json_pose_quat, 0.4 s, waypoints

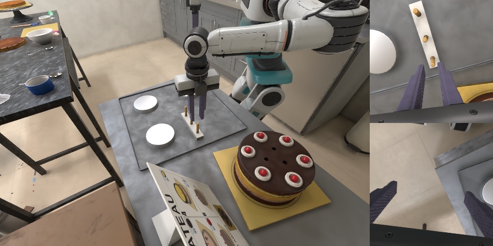R 372 -15 218, 0 0 -100, 0 100 0, 128. L 347 524 112, 0 0 -100, -94 -35 0, 25. Base. Camera 332 985 545, 9 -70 -71, -100 -8 -5
{"right": {"position": [0.372, -0.015, 0.218], "rotation": [0.000, 0.000, -1.000, 0.000], "gripper": 0.128}, "left": {"position": [0.347, 0.524, 0.112], "rotation": [0.001, 0.820, -0.572, 0.001], "gripper": 0.025}, "base": [0.000, 0.000, 0.000]}

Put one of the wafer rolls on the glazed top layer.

{"left": {"position": [0.344, 0.524, 0.082], "rotation": [0.001, 0.818, -0.575, 0.001]}}
